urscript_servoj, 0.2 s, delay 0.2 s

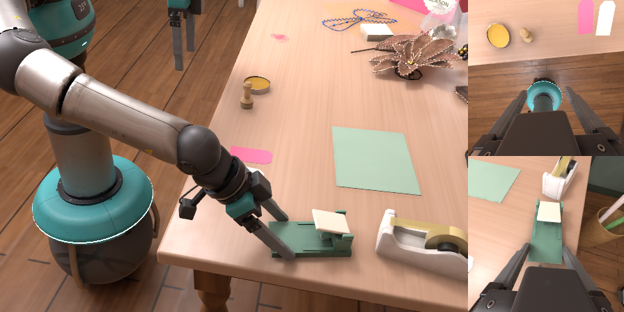R joints 92 55 -116 57 120 -34 -24, 600 -402 18, 60 14 -79, 23 -97 0, 68. L joints 99 12 -84 101 100 -96 90, 335 -53 138, 0 0 -100, 0 -100 0, 80. Torso joints 105. Camera 594 -892 581, -13 76 -64, 98 19 3
servoj([1.6034, 0.9648, -2.0195, 1.0006, 2.0983, -0.5936, -0.4239]) # right
rq_move(40) # right
servoj([1.7290, 0.2163, -1.4728, 1.7669, 1.7499, -1.6689, 1.5670]) # left
rq_move(0) # left
set_torso([0.105])

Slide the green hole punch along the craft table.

servoj([1.8170, 1.1761, -2.2118, 1.5608, 1.3886, -0.5291, 0.4318]) # right
rq_move(58) # right
servoj([1.7314, 0.2159, -1.4712, 1.7661, 1.7519, -1.6706, 1.5670]) # left
set_torso([0.104])
